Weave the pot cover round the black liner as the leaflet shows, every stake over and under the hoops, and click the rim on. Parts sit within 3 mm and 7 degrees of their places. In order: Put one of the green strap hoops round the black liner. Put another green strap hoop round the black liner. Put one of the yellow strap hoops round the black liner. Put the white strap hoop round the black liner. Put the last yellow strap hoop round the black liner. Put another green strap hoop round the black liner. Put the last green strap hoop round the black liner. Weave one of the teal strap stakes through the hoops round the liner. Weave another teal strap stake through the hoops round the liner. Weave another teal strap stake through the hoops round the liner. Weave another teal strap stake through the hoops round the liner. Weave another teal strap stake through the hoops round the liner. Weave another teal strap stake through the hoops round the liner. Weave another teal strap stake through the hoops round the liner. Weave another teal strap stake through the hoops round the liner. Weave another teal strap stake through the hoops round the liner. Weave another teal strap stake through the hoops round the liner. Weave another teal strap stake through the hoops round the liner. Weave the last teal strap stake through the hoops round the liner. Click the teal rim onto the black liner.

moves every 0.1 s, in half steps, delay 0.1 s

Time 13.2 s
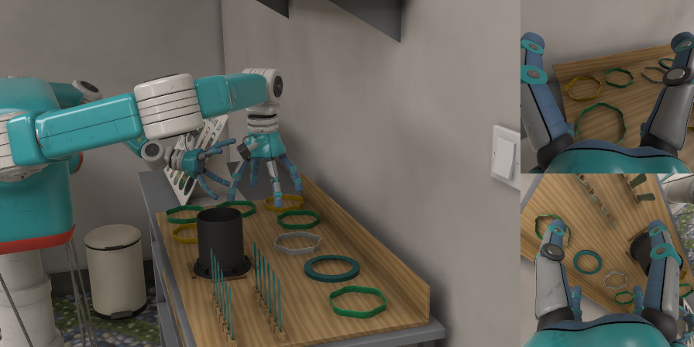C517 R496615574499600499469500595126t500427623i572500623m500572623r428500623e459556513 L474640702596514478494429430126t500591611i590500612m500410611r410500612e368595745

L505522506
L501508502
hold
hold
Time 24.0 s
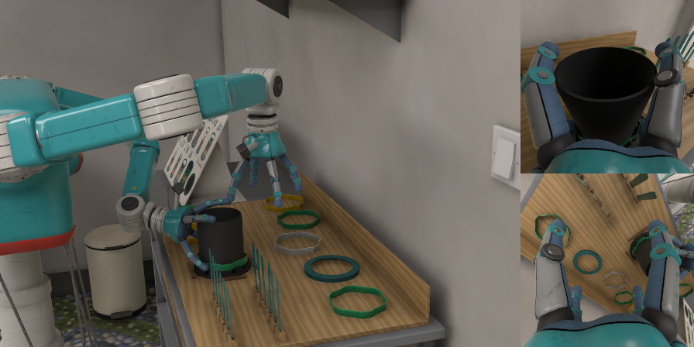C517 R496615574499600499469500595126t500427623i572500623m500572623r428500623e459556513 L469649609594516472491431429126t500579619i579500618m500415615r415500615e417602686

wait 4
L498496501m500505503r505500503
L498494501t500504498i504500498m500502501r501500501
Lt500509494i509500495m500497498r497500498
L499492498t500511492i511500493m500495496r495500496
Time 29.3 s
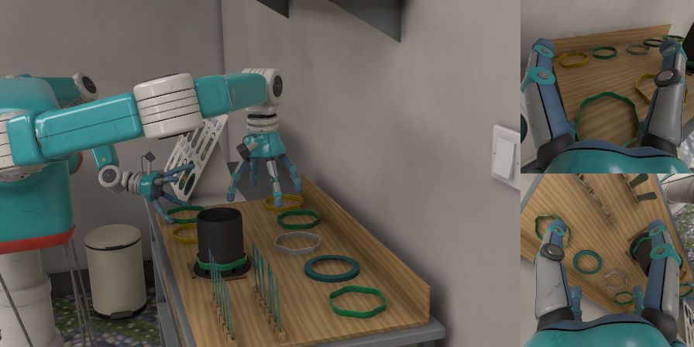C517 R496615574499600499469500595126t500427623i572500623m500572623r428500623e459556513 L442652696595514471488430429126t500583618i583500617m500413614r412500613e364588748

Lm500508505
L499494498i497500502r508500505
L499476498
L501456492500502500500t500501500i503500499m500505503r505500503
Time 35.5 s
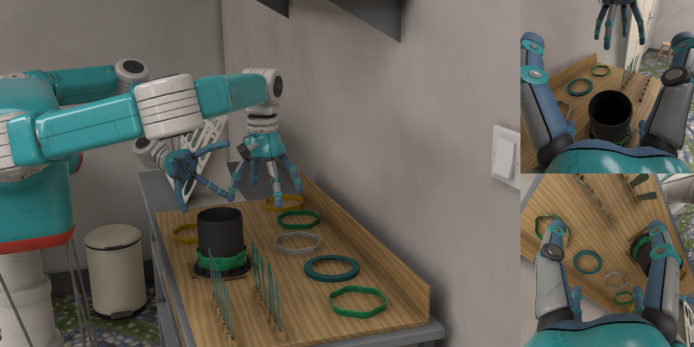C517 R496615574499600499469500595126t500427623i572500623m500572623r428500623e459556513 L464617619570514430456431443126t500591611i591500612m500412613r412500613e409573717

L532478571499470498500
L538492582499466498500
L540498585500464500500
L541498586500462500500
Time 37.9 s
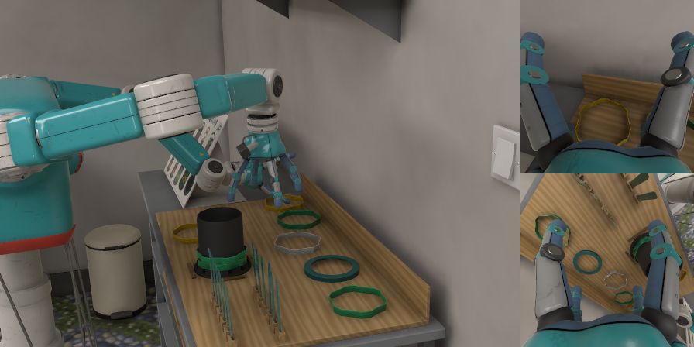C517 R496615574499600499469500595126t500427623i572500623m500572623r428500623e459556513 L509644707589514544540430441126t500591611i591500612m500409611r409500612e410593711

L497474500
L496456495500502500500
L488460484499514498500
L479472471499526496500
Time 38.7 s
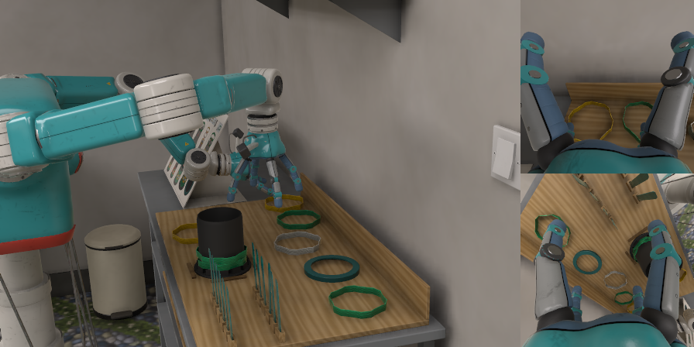C517 R496615574499600499469500595126t500427623i572500623m500572623r428500623e459556513 L503635694598510515518429432126t500591611i591500612m500409611r409500612e405585721

L469488441501536494500e487490517
L468490439501536494500e489490513
L464486437499536496500
L458486439498536497500
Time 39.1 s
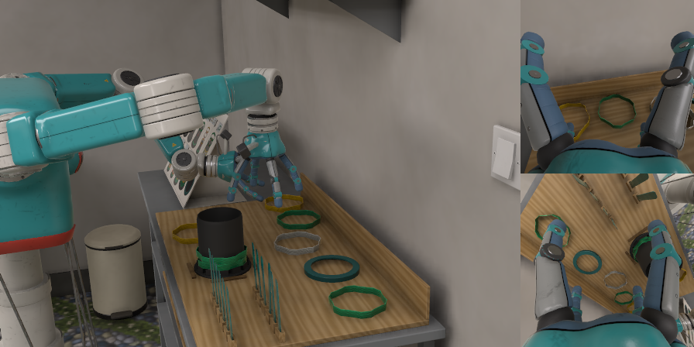C517 R496615574499600500469500595126t500427623i572500623m500572623r428500623e459556513 L496633680599506488496429430126t500591611i591500612m500409611r409500612e402583725

L452486438499536498500
L451484437498536501500
L451482437498538501500
L449482438498538501500e492484509
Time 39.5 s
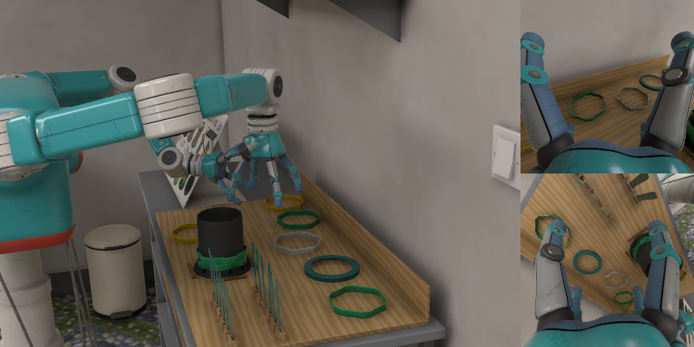C517 R496615574499600499469500595126t500427623i572500623m500572623r428500623e459556513 L486631668593506465480428434126t500591611i591500612m500409611r409500612e399581728

L448482436498536504500
L451480434498536504500
L456480433498536504500
L458482429500536503500
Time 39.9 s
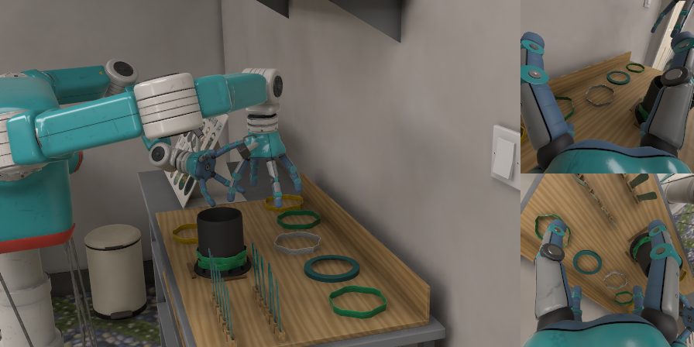C517 R496615574499600499469500595126t500427623i572500623m500572623r428500623e459556513 L475627653580507441464426443126t500591611i591500612m500409611r409500612e398577730

L463482423501536502500e517490485
L471482417501538502500e529488471
L481484410503536500500e535488464
Re500504500 L490484406506534498500e545488450
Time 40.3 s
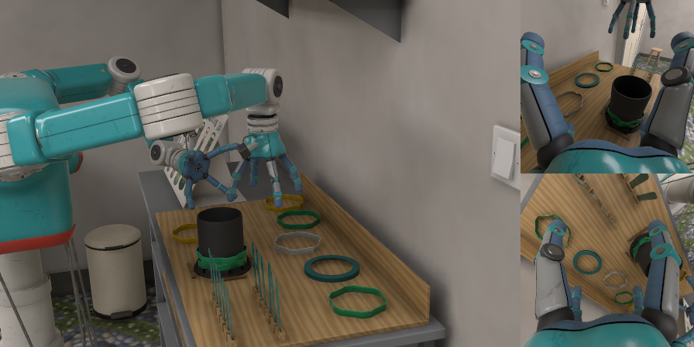C517 R496614574499600500469500595126t500427623i572500623m500572623r428500623e459556513 L467624636560509421451426454126t500591611i591500612m500409611r409500612e401575727

L500492406509532498500e547486438
L509494414510526497500e547486433
L506520444506516498500
L502542476
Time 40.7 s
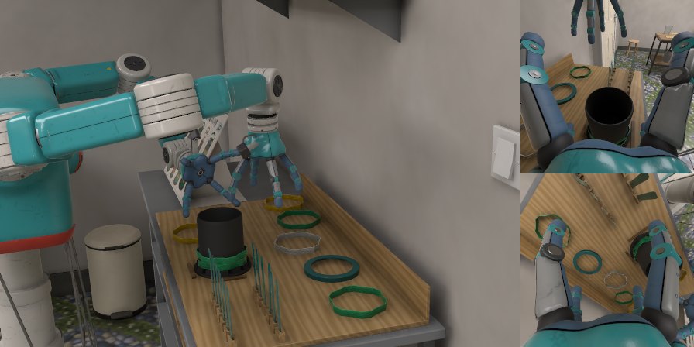C517 R496615574499600500469500595126t500427623i572500623m500572623r428500623e459556513 L467624616542514410440430461126t500591611i591500612m500409611r409500612e411572714

L499546496
L497538500502500499500
L497520500
hold
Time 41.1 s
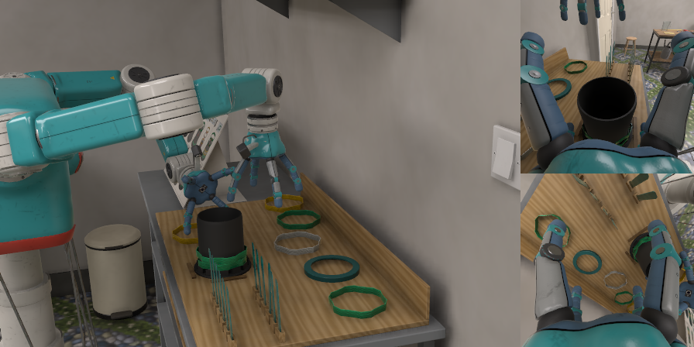C517 R496615574499600499469500595126t500427623i572500623m500572623r428500623e459556513 L467633615541514410440430462126t500591611i591500612m500409611r409500612e413579710

hold
hold
L503518490
L507538482500502500500
L505542484
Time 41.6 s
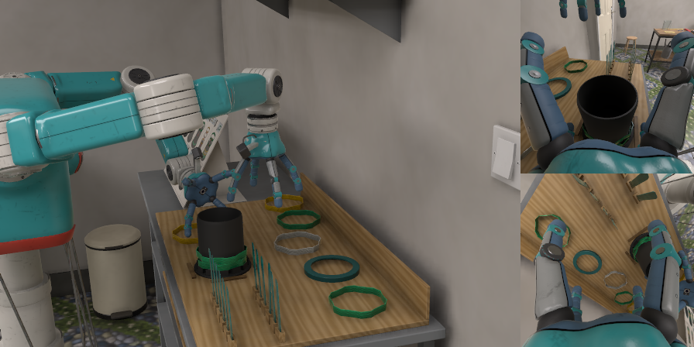C517 R496615574499600499469500595126t500427623i572500623m500572623r428500623e459556513 L468635614541514410440430462126t500591611i591500612m500409611r409500612e414581708

L503534488
L503522488
L505510486
L503502490
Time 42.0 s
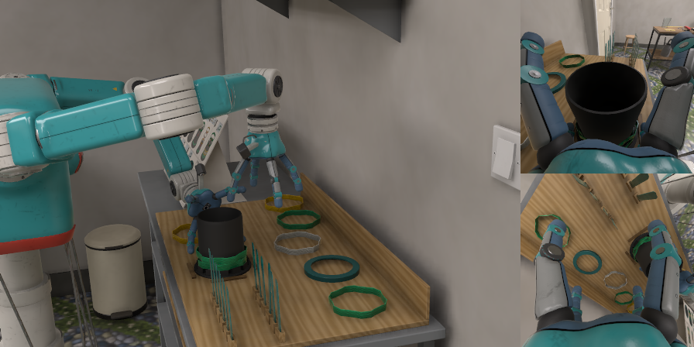C517 R496615574499600499469500595126t500427623i572500623m500572623r428500623e459556513 L469643611540514409439430462126t500591611i591500612m500409611r409500612e415587704

hold
hold
hold
L499500498t500494504i497500502m500504503r504500502
L497502500t500493505i490500507m500505504r510500507
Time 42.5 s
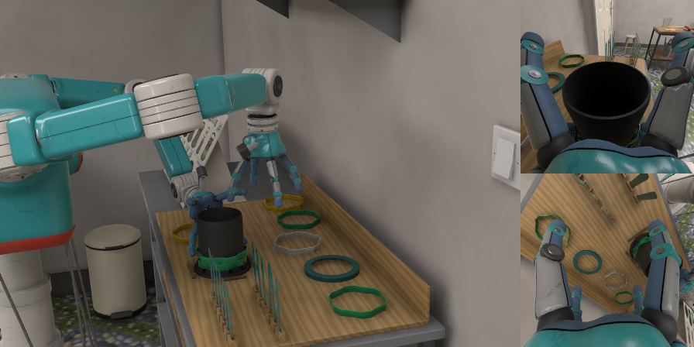C517 R496615574499600499469500595126t500427623i572500623m500572623r428500623e459556513 L469644610540514410439430462126t500591611i591500612m500409611r409500612e416588702

L496502501r507500505
L497500502t500495504i494500504m500502502r500500501
Lt500499501m500504502r502500501
Lt500497501i496500502m500507504r506500503
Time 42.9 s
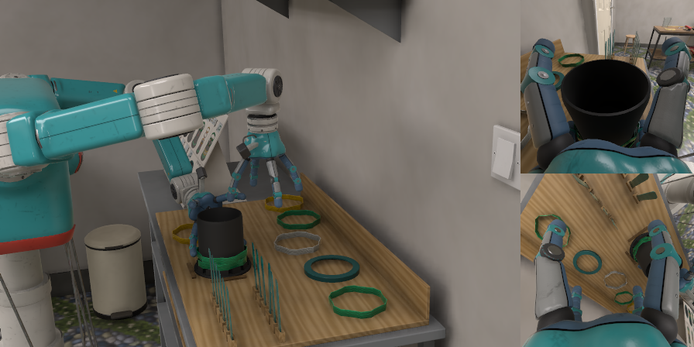C517 R496615574499600499469500595126t500427623i572500623m500572623r428500623e459556513 L469644610540514410439430462126t500584616i582500617m500412614r414500615e415589703

hold
hold
Lm500506503
Li499500500
L499494498
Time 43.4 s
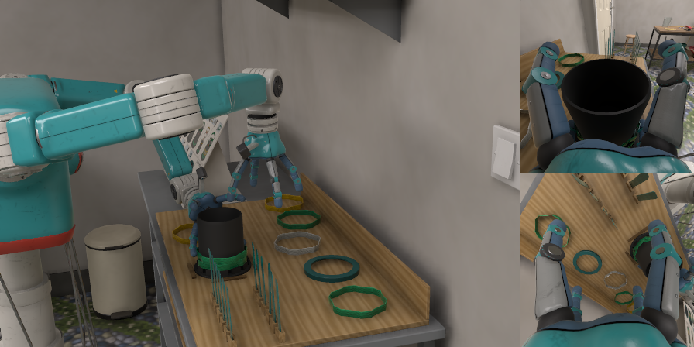C517 R496615574499600499469500595126t500427623i572500623m500572623r428500623e459556513 L469645610540514410439430462126t500581617i579500619m500414615r414500615e415589703

L499492498
L498492501
hold
L499496498
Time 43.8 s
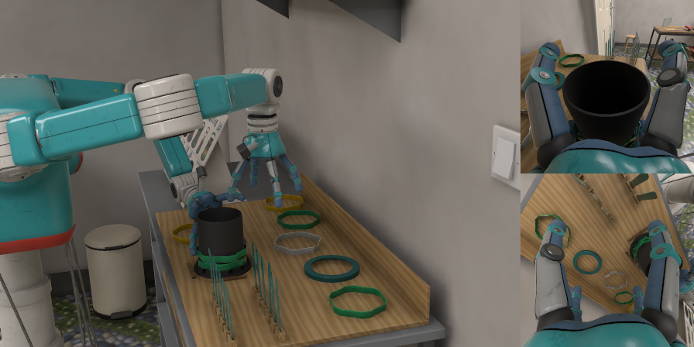C517 R496615574499600499469500595126t500427623i572500623m500572623r428500623e459556513 L469644610540514410439430462126t500581617i578500619m500414615r414500615e415588703

hold
hold
hold
hold
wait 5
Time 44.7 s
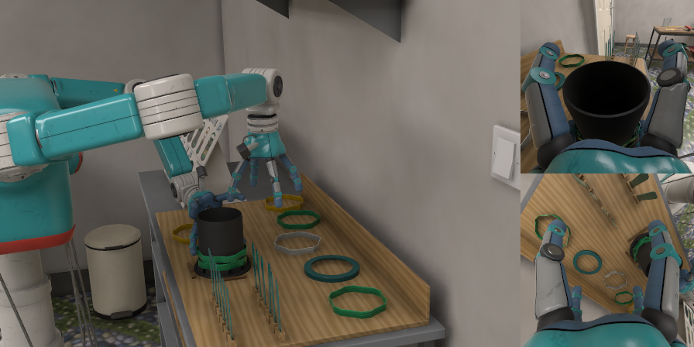C517 R496615574499600499469500595126t500427623i572500623m500572623r428500623e459556513 L469644610540514410439430462126t500581617i578500619m500414615r414500615e415588703

hold
hold
hold
hold
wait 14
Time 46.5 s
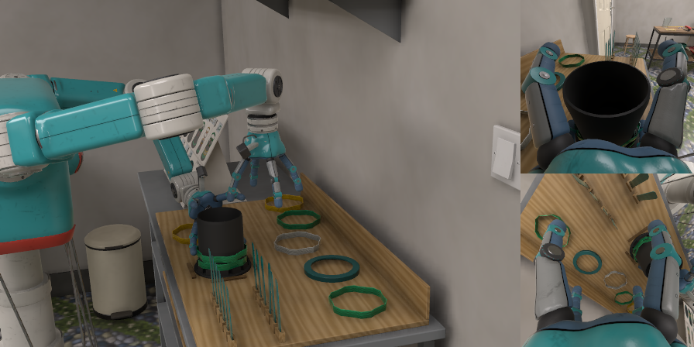C517 R496615574499600499469500595126t500427623i572500623m500572623r428500623e459556513 L469644610540514410439430462126t500581617i578500619m500414615r414500615e415588703

hold
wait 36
L497498500500494500500e496506505
L497498500500488500500e491516514
L496498498500484500500
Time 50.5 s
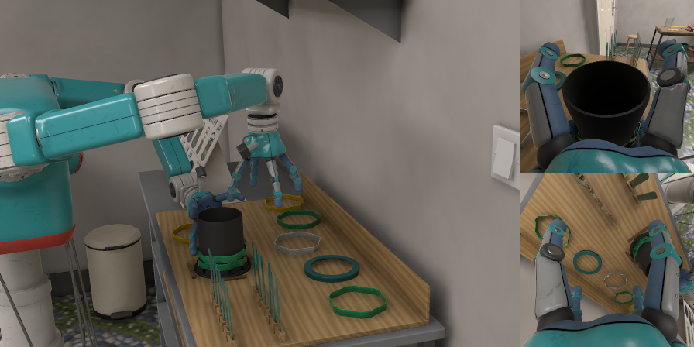C517 R496615574499600500469500595126t500427623i572500623m500572623r428500623e459556513 L469644610543514411441430460126t500581617i578500619m500414615r414500615e415589703

L494496499499480498500
L494496499499484498500
L496500498500488500500
L498502497
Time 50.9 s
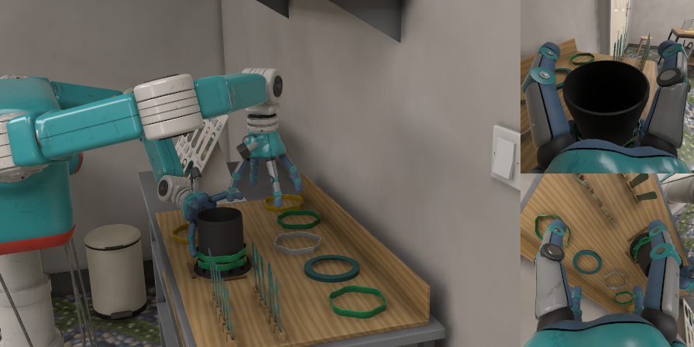C517 R496615574499600499469500595126t500427623i572500623m500572623r428500623e459556513 L469644610554514417446430453126t500581617i578500619m500414615r414500615e412595707

L499504498500498500500
hold
L497500500
hold
hold
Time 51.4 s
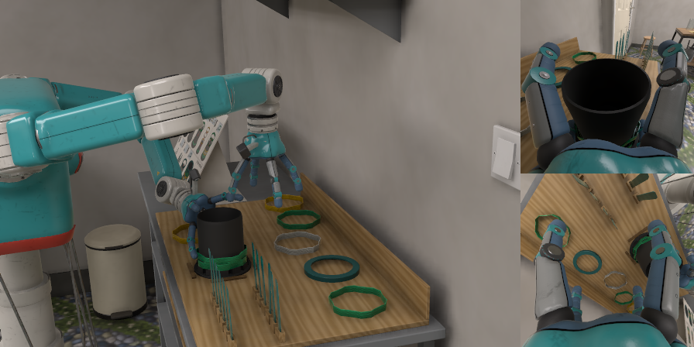C517 R496615574499600499469500595126t500427623i572500623m500572623r428500623e459556513 L469645610555514418447430452126t500581617i578500619m500414615r415500615e412596707

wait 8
L497496500t500501499i502500499m500504502r504500502
L497494500t500506497i508500496m500499500r499500500
Lt500511493i514500492m500494496r493500496
L500494500t500511492i514500491m500492495r492500494
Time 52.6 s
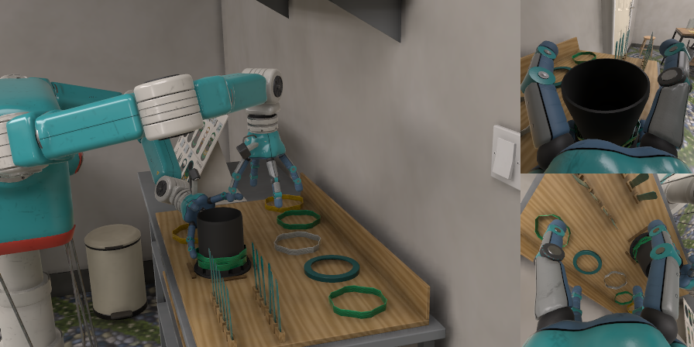C517 R496615574499600499469500595126t500427623i572500623m500572623r428500623e459556513 L469644610555514418447430452126t500584616i582500617m500413614r413500614e412596707

L500494500m500492495r492500494
L499494498m500496497r496500497
hold
hold
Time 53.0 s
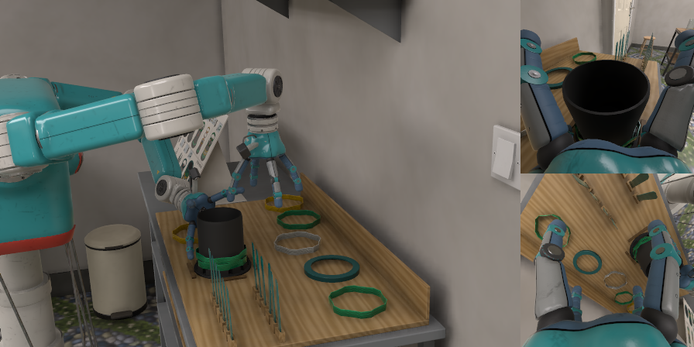C517 R496615574499600499469500595126t500427623i572500623m500572623r428500623e459556513 L469644610555514418447430452126t500593609i594500610m500406609r405500609e412596707

L489490513
L480482527
L477458529
L481432521
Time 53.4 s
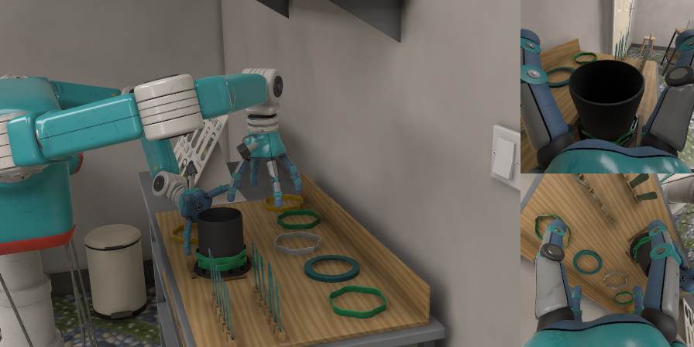C517 R496615574499600499469500595126t500427623i572500623m500572623r428500623e459556513 L467642614556514418447430452126t500593609i594500610m500407610r405500609e410594711

L488410511e497428522
L495400504e501412512
L503408510500496500500e497418510
Re500502500 L508426521500490500500e491434512
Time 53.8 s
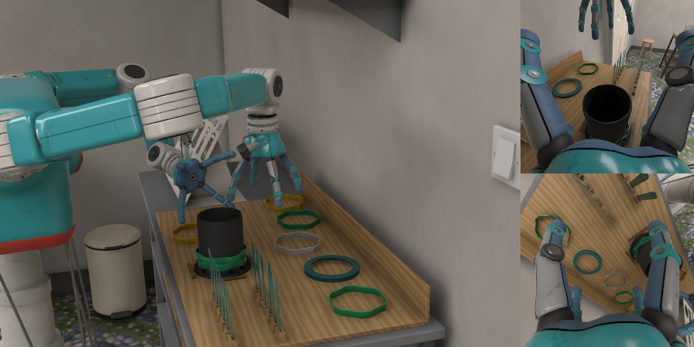C517 R496615574499600499469500595126t500427623i572500623m500572623r428500623e459556513 L465622617556514418447430452126t500593609i594500610m500407610r405500609e409579716

L516454538500482500500e488452511
L522480553500474500500
L529504566499468498500
L533520575499464498500
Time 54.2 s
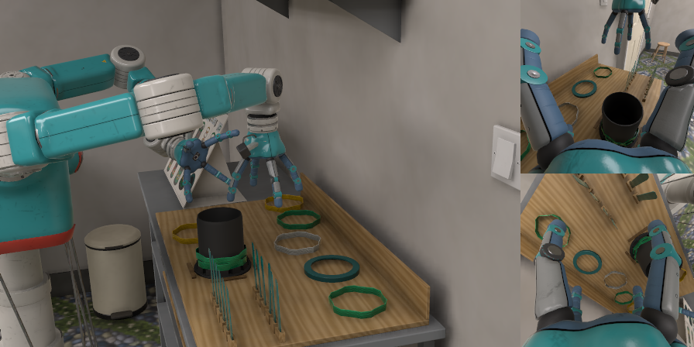C517 R496615574499600499469500595126t500427623i572500623m500572623r428500623e459556513 L470615627568514428456430444126t500593608i594500610m500407610r405500609e407567719

L535524578500462500500
L537524580500462500500
L535524578502464499500
L534524577502464499500
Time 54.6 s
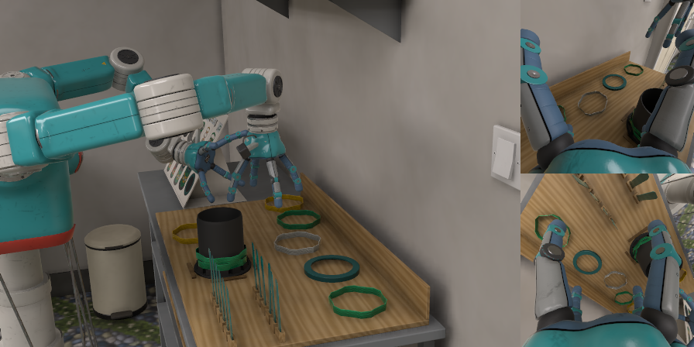C517 R496615574499600499469500595126t500427623i572500623m500572623r428500623e459556513 L479621645586514450473430434126t500593608i594500610m500407610r405500609e405569722

L534524577500462500500
L534526577500462500500
L536524575500462500500e508516491
L536524575500462500500
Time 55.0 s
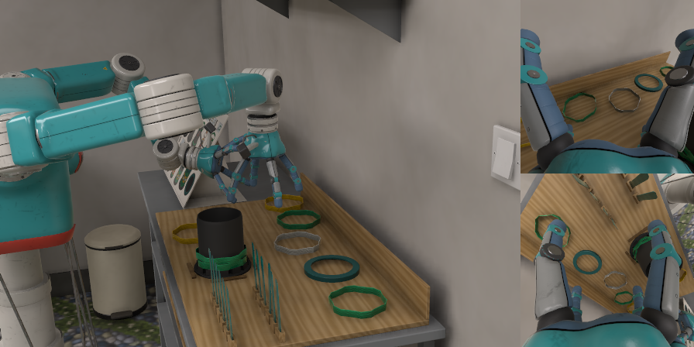C517 R496615574499600499469500595126t500427623i572500623m500572623r428500623e459556513 L488627662596514476492430429126t500593608i594500610m500407610r405500609e405573722

L537522577500462500500
L535522578500464500500
L534522577500464500500
L537524577500462500500
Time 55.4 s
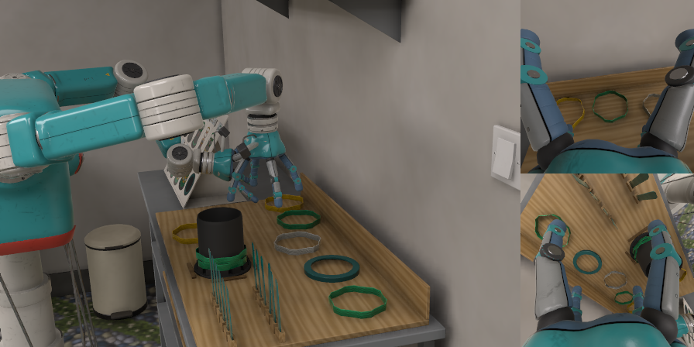C517 R496615574499600500469500595126t500427623i572500623m500572623r428500623e459556513 L496632680599514504513430430126t500593608i594500610m500407610r405500609e406577720

L539524576500462500500
L536524575500462500500
L533520572500464500500
L529520566500468500500
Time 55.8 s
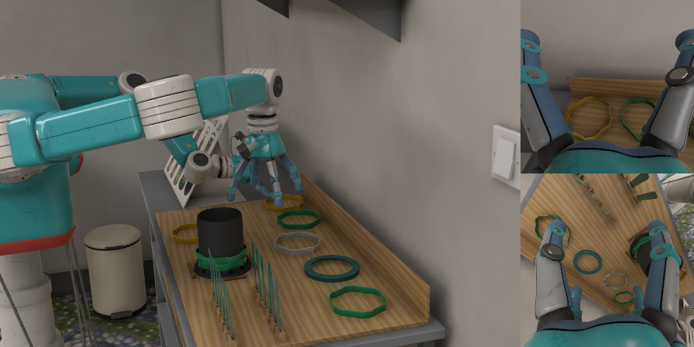C517 R496615574499600499469500595126t500427623i572500623m500572623r428500623e459556513 L505639698594514532532430436126t500593608i594500610m500407610r405500609e409584716

L520522545500478500500
L508526521500490500500
L502514506
L498502501
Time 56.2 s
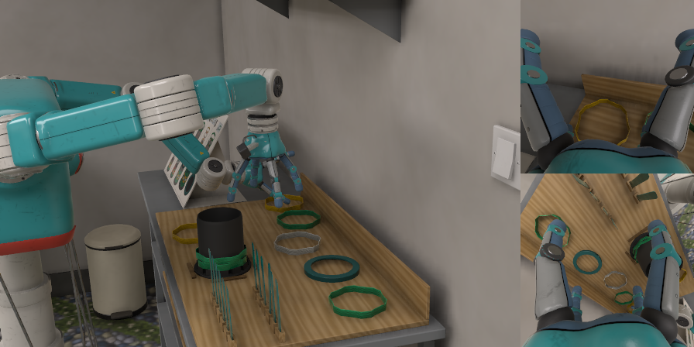C517 R496615574499600499469500595126t500427623i572500623m500572623r428500623e459556513 L509644707589514544541430441126t500593608i594500610m500407610r405500609e411591711

hold
hold
L496512505t500497503i497500502m500503502r504500502
L496526511t500496503i493500505m500507505r506500504
L496530511t500498502i497500501m500502501r502500501
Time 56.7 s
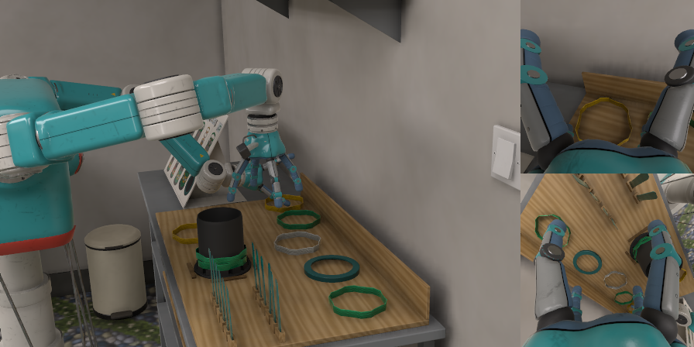C517 R496615574499600500469500595126t500427623i572500623m500572623r428500623e459556513 L509647707589514544540430441126t500592610i593500610m500408610r407500610e411593710

L499526506t500495503i492500505m500509505r507500505
L504514505t500501500i502500499m500498499r500500499
L506504505500498500500t500501500
L505498504r497500498
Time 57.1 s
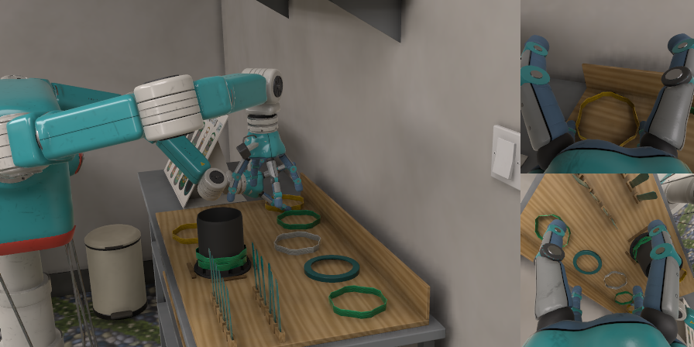C517 R496615574499600499469500595126t500427623i572500623m500572623r428500623e459556513 L510652709589514544540430441126t500589612i588500613m500412613r412500613e411598709

hold
hold
hold
L500500500t500493505i494500504m500506504r509500506
L499502498i490500506m500510506r510500507
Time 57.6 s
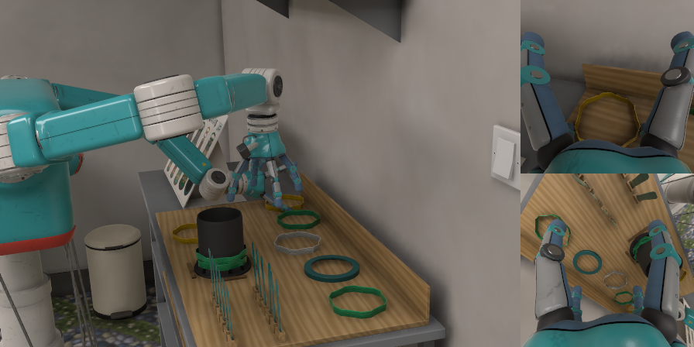C517 R496615574499600499469500595126t500427623i572500623m500572623r428500623e459556513 L510652710588514545541430442126t500591611i591500612m500409612r409500611e411598708

Lt500493505m500510506
L497500500t500498501i497500502m500503502r502500501
Lt500497502i495500503m500507504r506500503
Li496500502
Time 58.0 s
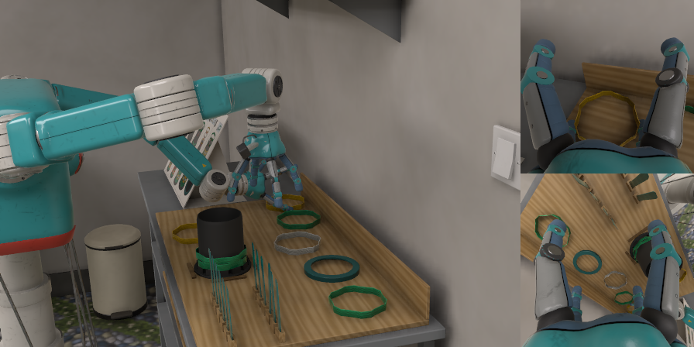C517 R496615574499600499469500595126t500427623i572500623m500572623r428500623e459556513 L510653710588514545541430442126t500584616i583500617m500413615r414500615e411599707

hold
L499498498
Lt500499500
L499494498
L498476497e502480506
L494456492500502500500e502462516
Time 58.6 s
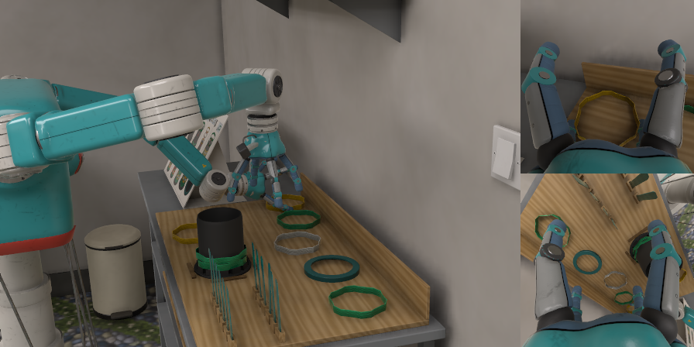C517 R496615574499600499469500595126t500427623i572500623m500572623r428500623e459556513 L510652709588514545541430442126t500581618i579500619m500414615r415500615e411597708

L483450467500510500500e499454523
L472456439500518500500
L466456421502520499500
L464458415502522499500
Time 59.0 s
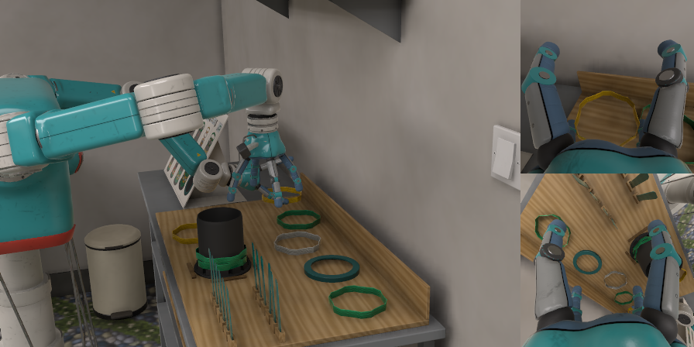C517 R496615574499600499469500595126t500427623i572500623m500572623r428500623e459556513 L506643700592514536535430438126t500581618i579500619m500414615r415500615e411587713

L463458413500524500500
L463460413500524500500
L463460413500524500500
L465460412500524500500
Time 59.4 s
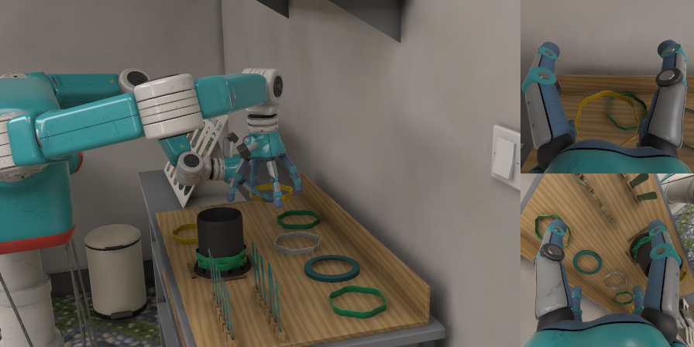C517 R496615574499600499469500595126t500427623i572500623m500572623r428500623e459556513 L499635683597514522525430433126t500581618i579500619m500414615r415500615e410582714

L465460412499522498500
L462460411499522498500
L462460411500524500500e511466482
L463458413500524500500e512466479
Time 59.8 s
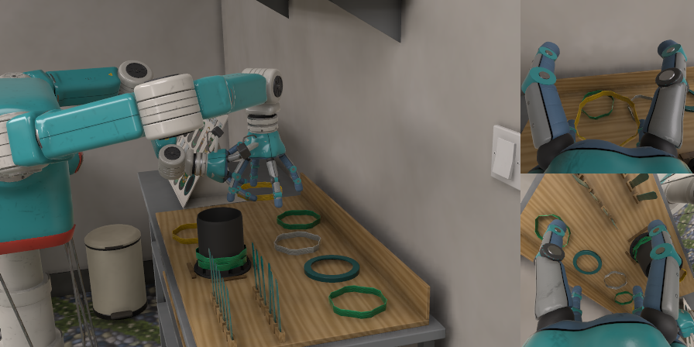C517 R496615574499600499469500595126t500427623i572500623m500572623r428500623e459556513 L491627663599514505513430430126t500581618i579500619m500414615r415500615e411576713

L463460413500524500500
L465462412500524500500
L464468410500524500500
L462474408502524499500
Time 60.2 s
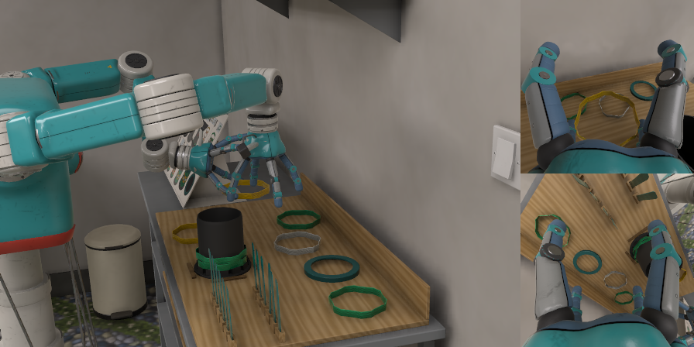C517 R496615574499600499469500595126t500427623i572500623m500572623r428500623e459556513 L482618641598514484499430429126t500581618i579500619m500414615r415500615e415569706

L461482407500524500500
L462488408500524500500
L463492413500524500500
L466496421499522498500
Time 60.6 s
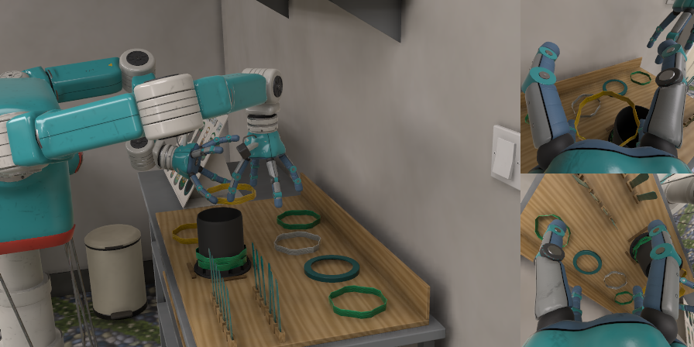C517 R496615574499600499469500595126t500427623i572500623m500572623r428500623e459556513 L474615623594514469487430430126t500581618i579500619m500414615r415500615e417568700

L476504443499516498500
L486512471500510500500
L494508489
L498502497
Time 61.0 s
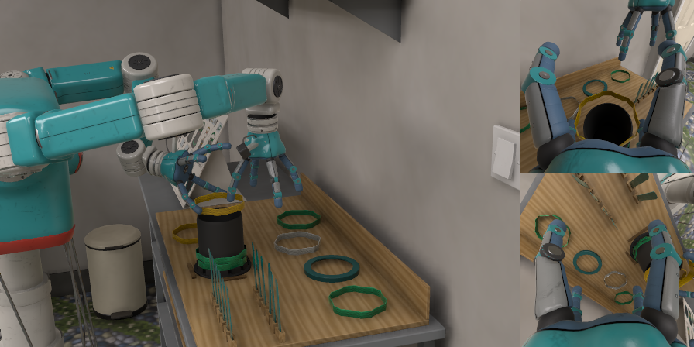C517 R496615574499600499469500595126t500427623i572500623m500572623r428500623e459556513 L469616610589514457478430432126t500581618i579500619m500414615r415500615e419570694

hold
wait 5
L498498501
hold
L497498500
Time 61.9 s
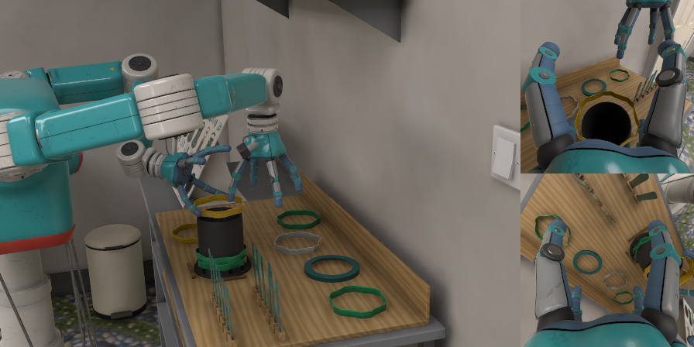C517 R496615574499600499469500595126t500427623i572500623m500572623r428500623e459556513 L469617610589514457478430432126t500581618i579500619m500414615r415500615e419570694

hold
L497504500
L497514500501498502500
L500522500
L500522500
